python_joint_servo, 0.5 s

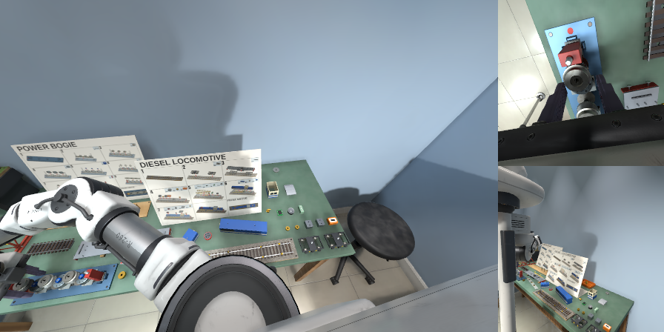R joints -40 94 -111 60 -75 74 12, 482 606 58, -1 0 -100, 100 -9 -1, 45. Torso joints 684. Base. Camera 247 -19 675, 66 -16 -73, -23 -97 0
arm.servo_j([-0.699, 1.636, -1.944, 1.050, -1.315, 1.285, 0.214])
arm.gripper.move(0.045)
torso.move(0.684)
base.move(0.000, 0.000, 0.000)

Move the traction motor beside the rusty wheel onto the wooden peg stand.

arm.servo_j([-0.706, 1.622, -1.951, 1.040, -1.324, 1.275, 0.214])
